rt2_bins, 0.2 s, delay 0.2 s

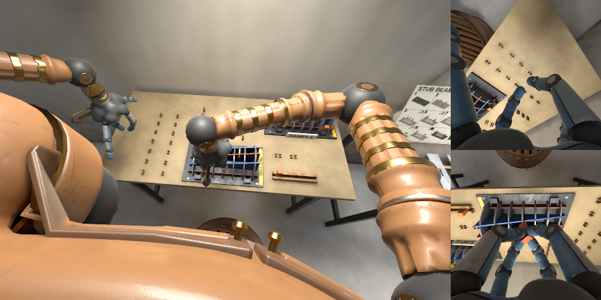R 383 146 211, 20 -3 -98, 55 83 9, 11, tips 0 -14 177, 17 -1 178, 0 17 178, -17 1 178. L 408 570 216, 0 0 -100, -21 98 0, 13, tips 0 17 179, 146 0 158, 0 -16 178, -146 0 157. Base. Head 17 62. Camera 97 24 867, 45 14 -88, 29 -96 0

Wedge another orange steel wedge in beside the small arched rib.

0 119 153 124 142 115 83 255 128 128 128 128 128 128 128 128 128 128 128 128 128 128 128 128 128 128 238 128 128 128 128 128 128 128 128 128 128 128 128 128 128 128 128 128
